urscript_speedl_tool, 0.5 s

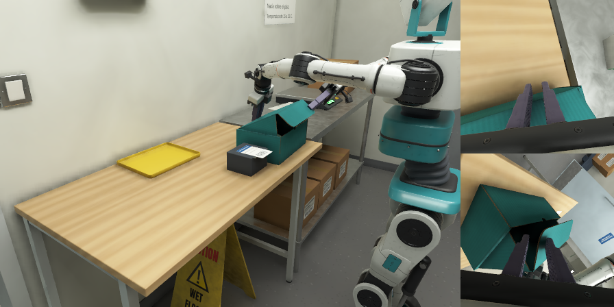R 338 368 1380, -73 40 -55, 16 -68 -71, 33. L 116 428 1444, -8 88 46, 61 -32 72, 20. Base. Camera 536, 0 38 92, 100 1 0

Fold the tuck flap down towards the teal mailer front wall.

speedl(in_tool([-0.001, -0.003, -0.008, 0.49, 0.00, -0.01]), a=5) # right
rq_move(161) # right
speedl(in_tool([0.000, 0.000, 0.000, 0.00, 0.00, 0.00]), a=5) # left
rq_move(215) # left
set_base([0.000, 0.000, 0.000])
